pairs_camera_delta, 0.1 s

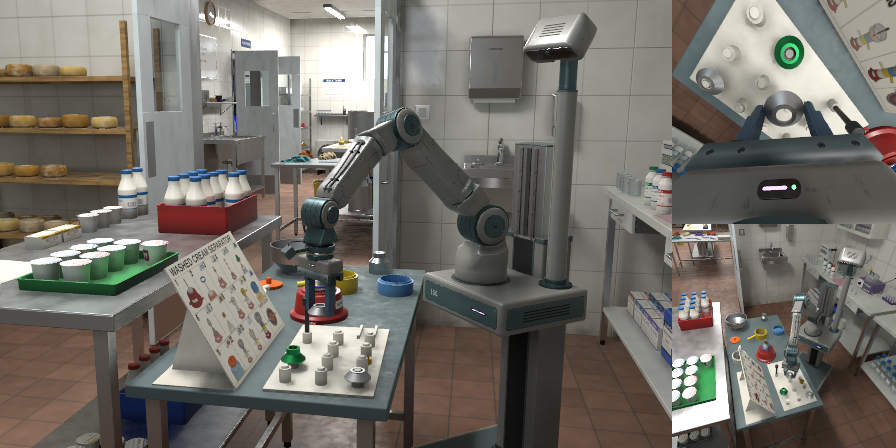R -37 196 1536, 0 98 18, -66 -13 74, 57. Base. Camera 609, 0 -98 -18

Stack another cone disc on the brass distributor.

position x=-3 y=-25 z=+53 rotation rx=+0.2 ry=+0.0 rz=-0.2 grip=-4 | base forward=+0 left=+0 turn_left=+0.0
